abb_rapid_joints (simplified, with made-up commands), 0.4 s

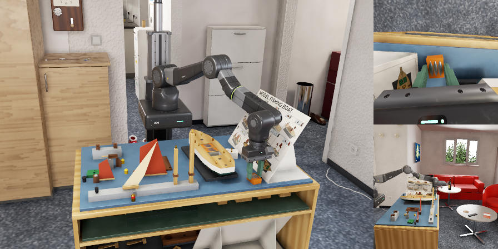R joints -21 80 25 0 76 12, 786 210 42, 0 0 -100, 15 -99 0, 35. Torso joints 480. Base. Camera 1912 -375 713, -90 24 -35, 25 97 3
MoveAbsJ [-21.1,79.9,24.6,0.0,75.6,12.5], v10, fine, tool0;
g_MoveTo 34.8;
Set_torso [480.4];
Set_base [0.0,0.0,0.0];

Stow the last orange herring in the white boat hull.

MoveAbsJ [-20.5,72.3,30.7,-0.1,77.1,2.3], v200, fine, tool0;
g_MoveTo 25.2;
Set_base [0.0,0.1,0.0];
